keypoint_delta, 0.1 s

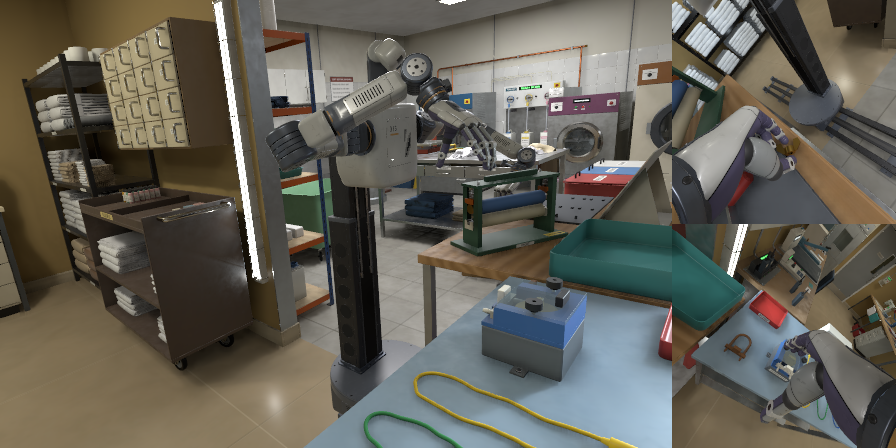R 271 120 886, 0 100 0, 74 0 -67, 96, tips 15 -12 123, 21 106 124, 4 106 125, -13 107 122, -28 104 102. L 662 422 1643, -1 100 1, 91 1 40, 10, tips 15 -29 124, 15 -64 125, 6 -44 74, -10 -40 66, -22 -39 60. Base. Camera 444, -2 26 97, 100 8 0

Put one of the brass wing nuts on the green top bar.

R500500500t500500500 L499507500496500498504500501t500500500i500500500m500500499r500500501l500500500 B500500500
